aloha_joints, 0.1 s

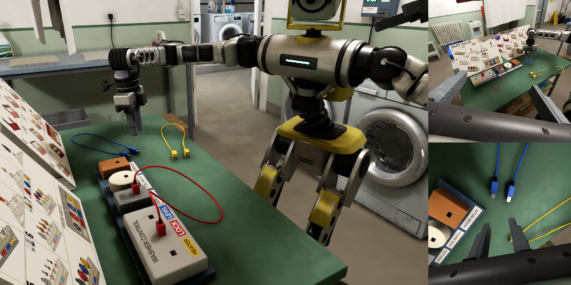R joints 81 61 -75 94 -90 97 86, 452 -327 103, -5 6 -100, -80 -60 1, 32. L joints 25 70 65 136 -49 92 4, 210 257 425, 68 -67 -31, -74 -61 -30, 110. Torso joints 326. Base. Camera 918 472 461, -64 -64 -41, -70 71 -1
[0.438, 1.217, 1.140, 2.365, -0.858, 1.609, 0.077, 1.00, 1.408, 1.066, -1.314, 1.636, -1.563, 1.701, 1.500, 0.29, 0.326, 0.000, 0.000, 0.000]

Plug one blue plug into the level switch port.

[0.437, 1.217, 1.139, 2.365, -0.858, 1.609, 0.077, 1.00, 1.340, 1.076, -1.288, 1.429, -1.409, 1.679, 1.440, 0.29, 0.326, 0.000, 0.000, 0.000]
